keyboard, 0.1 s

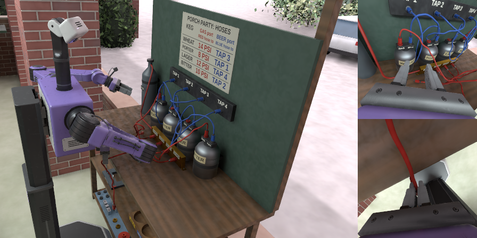R -329 982 1353, 0 100 0, 21 0 -98, 9. L -248 701 1700, 91 41 5, 5 1 -100, 41. Base. Camera 984, 4 45 89, 100 -8 0

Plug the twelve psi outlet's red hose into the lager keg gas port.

R> d7 r11 s4 q2 x8 L> a8 f8 s17 i1 e6 j1 z4
